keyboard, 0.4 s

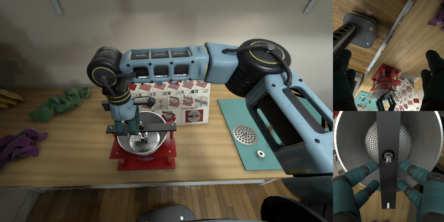R -118 370 249, 2 100 0, 5 0 -100, 32, tips 19 -24 130, 19 24 130, -19 23 131, -19 -24 130. L -497 249 37, 21 97 12, -51 0 86, 112, tips 19 66 131, 19 -66 131, -19 -66 131, -19 66 131. Base. Camera 1410, 0 76 65, 100 0 0

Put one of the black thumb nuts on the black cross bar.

R> d41 r55 w7 e10 z4 thumb 0 -1 0 index 0 1 0 middle 0 1 0 ring 0 -2 0
